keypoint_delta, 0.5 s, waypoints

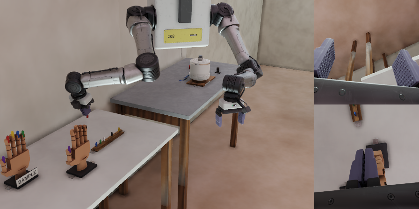R -325 674 1556, 18 92 33, 87 0 -49, 1. L 317 668 1436, 0 100 0, -96 0 -27, 94. Camera 1719, 0 38 93, 100 0 0

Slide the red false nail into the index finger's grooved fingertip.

R467480393504501496496501500 L500500500500500500500500500
